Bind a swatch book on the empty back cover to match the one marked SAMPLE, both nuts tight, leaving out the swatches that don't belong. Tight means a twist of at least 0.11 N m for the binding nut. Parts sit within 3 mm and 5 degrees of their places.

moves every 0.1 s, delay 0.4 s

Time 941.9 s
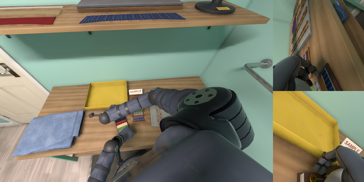C552 R453683338506600505505494600028t515525624i524568625m506568625r490541566l479539560e523609327 L477691304478586546409499458035t515488624i515419625m506457574r490460566l479461560e443631200 E458552

hold
R500501500500500500500t500501500i500499500m500499500
R500501500500494500500t500503500i500498500m500498500
R499502500500486500500t500501500
R500503501501482500500t500502500
R501505501500482500500m500499500e509491509
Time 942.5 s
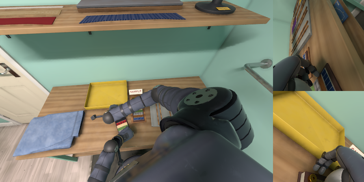C552 R454683338504600505492495600028t515525624i524568625m506568625r490541566l479539560e527607330 L477691304478586546409499458035t515488624i515419625m506457574r490460566l479461560e443631200 E458552

R501505500500488500500t500503499i500498499m500498499 Lt509495501
R499504501500495500500t499500500i500499500m500499500
R499503500t500499500i500501500
Ri500501501m500501501
Rt500501500i500498500m500498500
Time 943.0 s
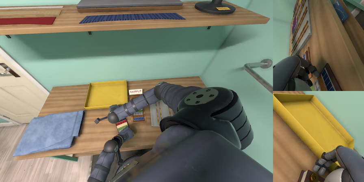C552 R453684337503600507467495594023t515528624i524566625m506566625r490541566l479539560e530604332 L477691304478586546409499459035t515488624i515419625m506457574r490460566l479461560e443631200 E458552

Rt500504500i500495500m500495500
Ri500494500m500495500 Lt509496500
R500501501t500503500i500495500m500498500
Rt500503501i500499500m500501500
Rt500499500i500498499m500499499 Lt508496499
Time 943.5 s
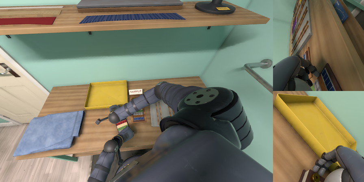C552 R453685337503600507465494594021t515529624i524564625m506564625r490541566l479539560e531604333 L477691304478586546409499458034t515487625i515419625m506457574r490460566l479461560e443631200 E458552

Rt500503499i499496499m500496499r500500499l500500499
Rt501508497i499494498m500493498r500500497l500500498
Rt501512497i499493498m499493498l501500497
Rt501511497i499493498r500500497
Rt501511497m500493498r500500497l501501497
Rm500493497r500500497
Rr500500497l500500498
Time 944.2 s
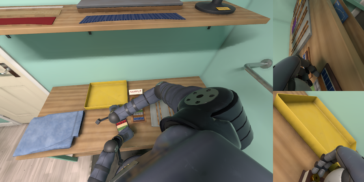C552 R453685337503600507466494594013t515532624i524560625m507561625r490541565l479539559e531604333 L477691303478586546409499458035t515488624i515419625m506457574r490460566l479461560e443631200 E458552

Rt501512496i498493498r500500497l500500498
Rt502520493i498489496m500489495l500500498 Lt508495501
R501500500500502500500t502523491i498488495m500488494r500501498l500501498
R501500500500504500500
R500500500500506500500r500501498l500501499
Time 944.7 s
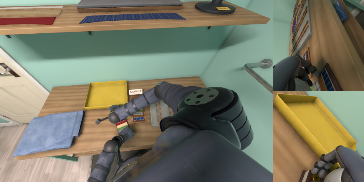C552 R453685337503600507465494594012t515533624i524559625m506560625r490540560l479539554e531604333 L477691304478586546409499458035t515488624i515419625m506457574r490460566l479461560e443631200 E458552

R500500500500509500500m499487494l500501499
R500500500499513500500r499501499
R500500500499515500500 Lt508496500
R500500500500515500500
R500500500500511499500
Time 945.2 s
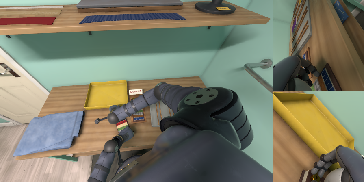C552 R453685337503600507472494596010t515534624i525558625m507561625r490541557l479541552e530605332 L477691303478586546409499458034t515487625i515419625m506457574r490460566l479461560e443631200 E458552

Rt506521491m498485493r500501499
hold
Rt508521492
R501499500500501500500
R501499500500507500500t508522491i496489496m500484492 Lt507496500
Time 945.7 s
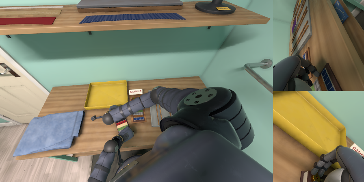C552 R453685337505600505494495600010t512534623i525557625m507562626r490542556l478541551e526608328 L477691303478586546409499458034t515487625i515419625m506457574r490460566l479461560e443631200 E458552

R500500500500513500500
R499500500500512500500m499484492e490503496
Rt509523491i498487495
R501500499t503521492i498489496
hold
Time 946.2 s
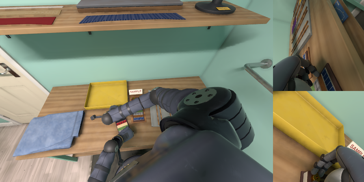C552 R453685337505600505500495600011t513534623i524558625m507562626r490543556l478541551e525609327 L477691303478586546409499458035t515488625i515419625m506457574r490460566l479461560e443631200 E458552

R501500500500500500500t496516493i498491496m499484493 Lt507497500
hold
Rt495511495
Rt495512495
Rm500486495
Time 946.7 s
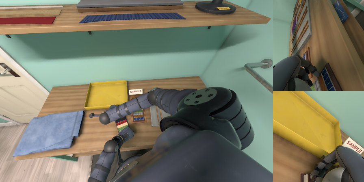C552 R453685338505600505508495600000t524546619i522553624m506561625r490543556l478541551e522609326 L478690303478586546409499458034t515487624i515419625m506457574r490460566l479461560e443631200 E458552

Rt497506498i499495499m500494498
R502502497t500500499i500499500m500501500
R502502496t500498499i500501499m499502499
Rt499495500i500502499m500502499
Rt499495500i499502499m500502499
Rt496487503i500509500m500506500r500499502l500499502 Lt506497500
Rt493483505i500511501m500506500r500499504l501497503
Rt492485504i500510500r500497505l501498505
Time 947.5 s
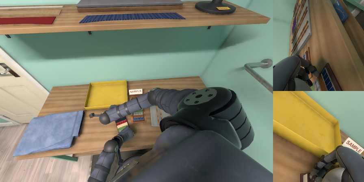C552 R453684338505600505508494599000t525545619i524557625m506563626r490543556l478541551e522609326 L478690303478586546409499458034t515487624i515419625m506457574r490460566l479461560e443631200 E458552

Rt495493502i500504500m501500500r500499506
Ri500499500l500499503 Lt507497500
Rt499500500r500501503l500500502
R499499501r500500502l500500502
R500498501500501500500r500500502
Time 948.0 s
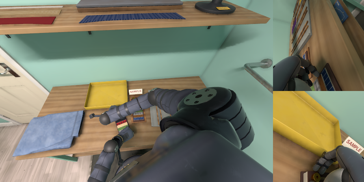C552 R453685337506600505508495600026t518528624i524569625m506570625r490541560l479539554e522609326 L477690303478586546409499458035t514488624i515419625m506457574r490460566l479461560e443631200 E458552

R500497501500503500500t499499500l501500501 Lt507497501
R500497501500503500500l501500501
R499496500i500501500
R499497500
hold
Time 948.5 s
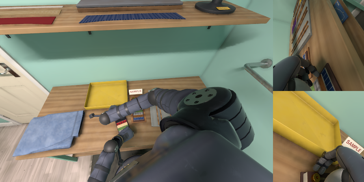C552 R453684337506600505509495599027t516526624i524568625m507569625r490541565l478539558e522609326 L477690303478586546409499458035t514488624i515419625m506457574r490460566l479461560e443631200 E458552

R500500501
hold
Rm500499500
R501502502t500501500
R503505503t501506499i500498500m500497499r500500499l500501499 Lt508498500
R504506502t500501500i500501500m500499500r500499500l500501500
R502505501t500505499i500498499m500497499r500500499l500500499
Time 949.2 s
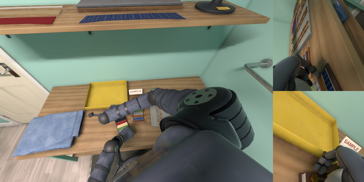C552 R453683337506600505511495599029t515525624i524569625m507569625r490541566l479539559e522609327 L477690303478586546409499458034t514487625i515419625m506457574r490460566l479461560e443631200 E458552

R500504501t500499501i500498501m500500501r500500501l500500501
Rt500502500i500499500m500499500r500500501
Rt501506499i500497500m500497499r500500498l500501498
R500500500t500499500i500499500m500499500r500500501l501500500
Rt500499501i500496501m500496501r500500501l500500501
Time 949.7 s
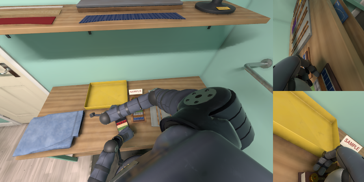C552 R454685338506600505511495599022t515529623i524567625m506566625r490540565l479539559e523609326 L477690303478586546409499458035t514488624i515419625m506457574r490460566l479461560e443631200 E458552

Rt499497501i500496500m500497501
Ri500494500m500495500
Rt500499500i500494500m500494500
Rt500503499i500499499m500499499
Rt501507498i499498498m500498498r500500498l501500499
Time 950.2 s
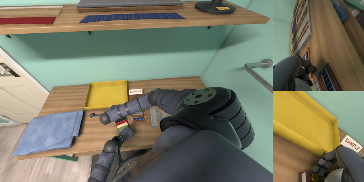C552 R454685338506600505511495599019t515529624i524564626m507563625r490540566l479539559e523610326 L477690303478586546409499458035t514488624i515419625m506457574r490460566l479461560e443631200 E458552

Rt501511497i499496498m499497497r500500497l501500497
Rt501512497i499494498m499495498
Rr500500497l501500497
Ri499493498r500500497
Rr500500497l500500498
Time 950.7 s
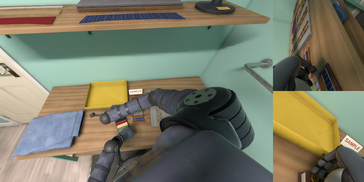C552 R454685338506600505511495599014t515531624i524561625m507560625r490540565l479539559e523610326 L477690303478586546409499458035t515488624i515419625m506457574r490460566l479461560e443631200 E458552

Rr500500497l500500498
hold
R499500500500501500500t501517494i498490496m500492496r500501497l500501498
R499501500500502500500t502522492i498487495m500490495l500501498
R499501500499504500500t502523491m500489495l500501498
R499501500499506500500r499501498
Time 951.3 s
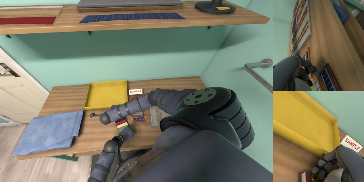C552 R454685338506600505511495599012t515532624i524561625m506559624r490540560l479539554e523610326 L477690303478586546409499458035t515488624i515419625m506457574r490460566l479461560e443631200 E458552

R499501500500508500500t504522492l500501499
R499500500500511500500r500501499 Lt508497500
R499500500500514500500
R499501500500516500500i497487495r500502499
R500501500500513500500
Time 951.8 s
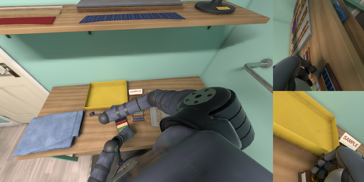C552 R454685338506600504518495598011t513534623i525560625m506558624r490541557l478541552e521610325 L477690303478586546409499458035t515488624i515419625m506457574r490460566l479461560e443631200 E458552

hold
Rt506522492
hold
hold
R499501501500505500500t507523491i496487495m499488494e494498500
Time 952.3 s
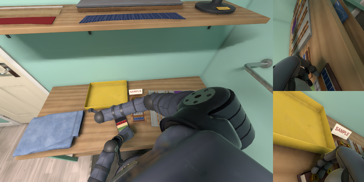C552 R454685338507600503540495591010t513534623i525559625m506559625r490543556l478542551e517612321 L477690303478586546409499458035t515488624i515419625m506457574r490460566l479461560e443631200 E458552

R499501501500512500500
R499501500500513499500t508523491
hold
hold
R500501500499501500500
R500501501499508500500
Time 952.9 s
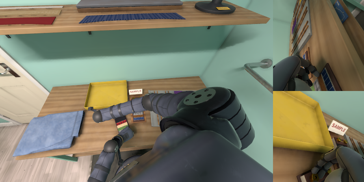C552 R454685338507600502550495587010t512534623i524559625m506558624r490543556l478542551e514612321 L477691303478586546409499458035t515488624i515419625m506457574r490460566l479461560e443631200 E458552

R499501501500514500500
R499501500500511500500t510523491i497486495
R500501500
hold
Rt510523490i497484493m500491496
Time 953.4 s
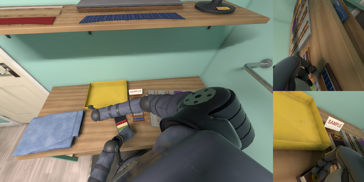C552 R454685338508600501559495581010t512534623i524560625m506558624r490543556l478542551e512613319 L477691303478586546409499458035t515488624i515419625m506457574r490460566l479461560e443631200 E458552

R499501501500500500500i497483493m500495498
hold
Lt508497501
Rt509522491i496481493m500496499
R500501501
